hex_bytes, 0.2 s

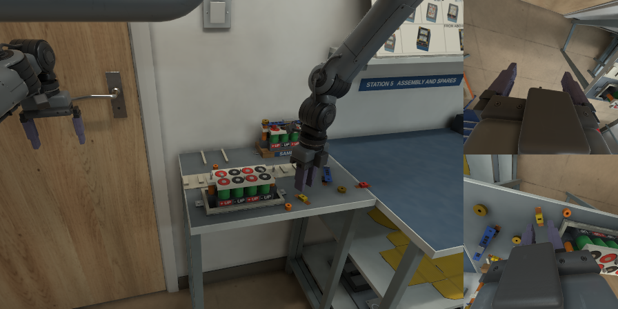R 213 450 636, 0 100 0, -79 0 -61, 28. L -436 334 641, 0 100 0, 95 0 30, 94. Base. Camera 507, 1 49 87, 100 -2 0

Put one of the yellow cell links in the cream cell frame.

80E7E686E7F680882CB3E800800800800800800000800800800
